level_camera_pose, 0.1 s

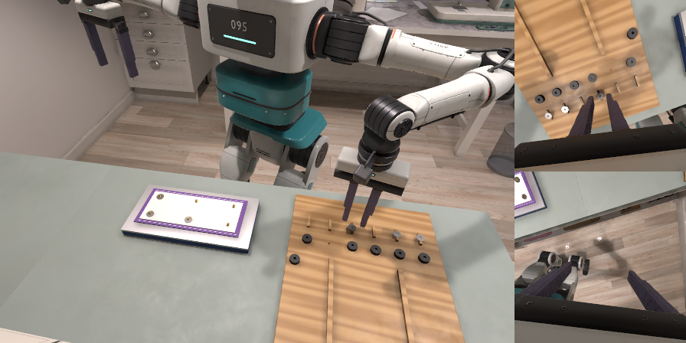R -402 357 842, 0 100 0, -82 0 57, 128. L 219 531 433, 0 100 0, -90 0 43, 28. Base. Camera 587, 0 67 74, 100 0 0
R400589461500600500418500557128 L555633358500600500410500543028 B500500500

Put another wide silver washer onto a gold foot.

L555636358500600500409500543028
